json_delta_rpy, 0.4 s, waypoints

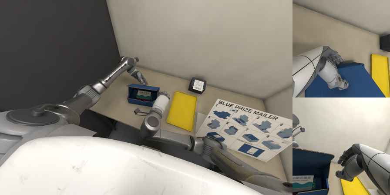R 467 40 984, 63 13 -77, 74 -38 55, 23, tips 15 31 134, 25 70 135, 7 71 135, -12 71 131. L 640 183 884, -46 -75 -48, -68 -6 74, 68, tips 12 -9 134, 25 -93 135, 7 -94 135, -12 -95 131. Base. Head 16 57. Camera 123 21 1499, 53 16 -84, 28 -96 0

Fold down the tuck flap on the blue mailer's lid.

{"right": {"position": {"x": -21.4, "y": 81.5, "z": 26.1}, "rotation": {"roll": -14.5, "pitch": 9.1, "yaw": 12.9}, "thumb": {"thumb_x": -0.2, "thumb_y": -0.2, "thumb_z": 0.0}, "index": {"index_x": 0.0, "index_y": -0.2, "index_z": 0.0}, "ring": {"ring_x": 0.0, "ring_y": -0.3, "ring_z": 0.0}}, "left": {"position": {"x": -0.6, "y": -0.3, "z": -0.5}, "rotation": {"roll": 0.0, "pitch": -0.3, "yaw": 0.0}, "thumb": {"thumb_x": 0.0, "thumb_y": -0.1, "thumb_z": -0.8}, "index": {"index_x": -0.2, "index_y": 0.3, "index_z": -0.1}, "middle": {"middle_x": 0.0, "middle_y": -0.1, "middle_z": 0.0}, "ring": {"ring_x": 0.0, "ring_y": -0.1, "ring_z": 0.0}}, "base": {"forward": -0.2, "left": 0.0, "turn_left": 0.0}}
